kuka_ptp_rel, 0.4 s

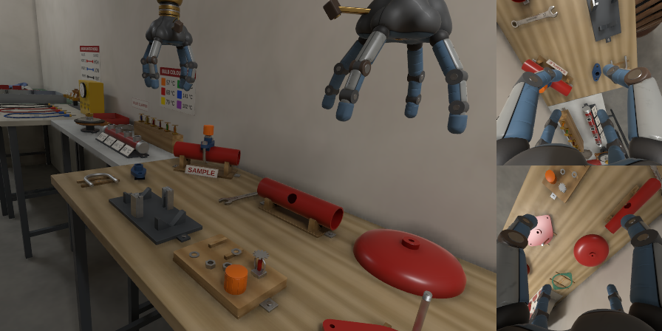R joints 57 78 -104 89 78 -75 40, 714 -391 1206, 1 1 -100, 100 -9 1, 195, tips 0 -110 179, 109 0 179, 0 109 179, -109 0 179. L joints -43 81 108 95 -77 -74 -29, 694 257 1199, 1 -3 -100, -89 -45 0, 127, tips 0 73 184, 58 0 185, 0 -73 183, -73 0 183. Torso joints 721. Base. Camera 199 -593 1238, 69 67 -29, 71 -69 9

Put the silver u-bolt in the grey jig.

L: GRIP(104.3)
L: SET_thumb({thumb_x 0.0, thumb_y -9.8, thumb_z -3.7})
L: SET_index({index_x -22.5, index_y 0.0, index_z -6.5})
L: SET_middle({middle_x 0.0, middle_y 6.4, middle_z -2.5})
L: SET_ring({ring_x 6.4, ring_y 0.0, ring_z -2.5})
